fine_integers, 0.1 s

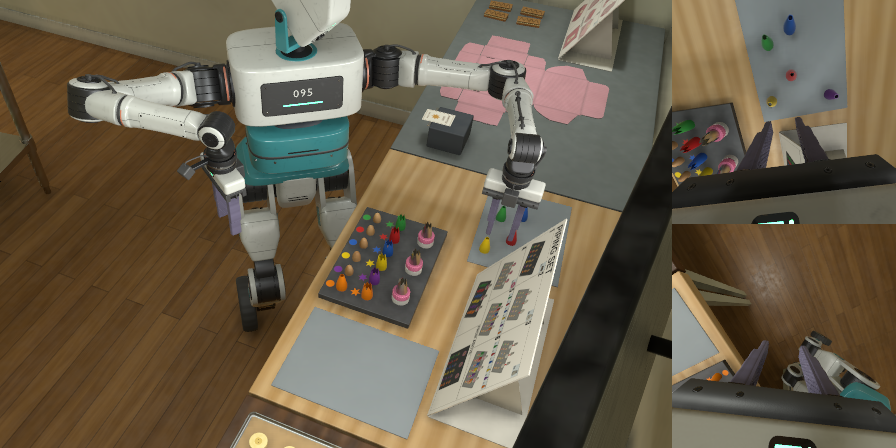R 381 -220 176, 0 0 -100, -94 -34 0, 57. L 492 422 116, 0 0 -100, 58 81 0, 42. Base. Camera 1446 -227 1223, -68 17 -71, 22 98 2
38102,-22030,17564,25648,-18086,0,5720,49213,42224,11607,9622,29880,-57,4241,0,0,0

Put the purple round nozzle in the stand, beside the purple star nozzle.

38122,-22050,17555,25643,-18080,-6,5720,51105,47048,11402,9610,29875,73,4241,-18,1,-1
